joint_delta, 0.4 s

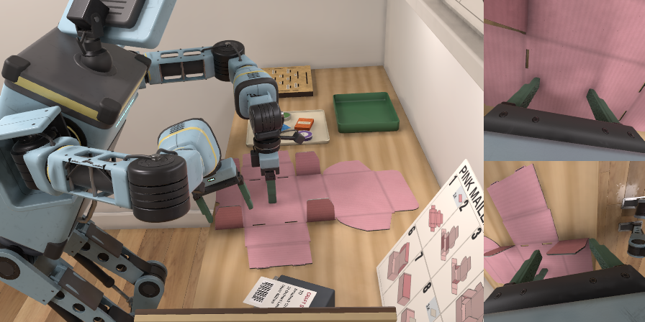R joints 129 37 -104 133 -109 79 3, 417 -120 57, 29 2 -96, -95 -8 -29, 92. L joints 121 17 -101 91 89 -79 80, 510 38 15, 1 0 -100, 9 -100 0, 91. Torso joints 352. Base. Camera 576 -1161 764, -10 87 -48, 99 7 -8

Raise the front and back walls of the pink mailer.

R511501513467530500456500 L484495488489488512498501 B500500500
